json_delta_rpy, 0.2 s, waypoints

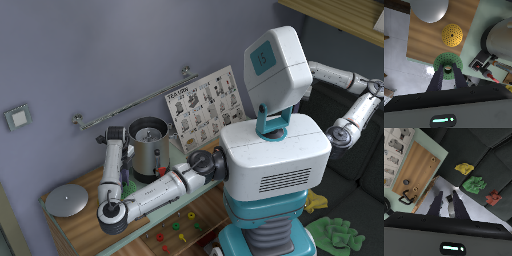R 370 -241 289, 0 0 -100, -61 -79 0, 32. L 244 485 196, 1 1 -100, 75 -66 0, 30. Base. Camera -824 520 1384, 73 -21 -65, -26 -97 1

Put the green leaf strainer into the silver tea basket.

{"right": {"position": {"x": 0.1, "y": -0.1, "z": -0.2}}, "left": {"position": {"x": 21.7, "y": -24.4, "z": 53.0}, "rotation": {"roll": -0.4, "pitch": 0.6, "yaw": -0.5}, "grip": 0.14}, "base": {"forward": -0.1, "left": 0.0, "turn_left": 0.0}}
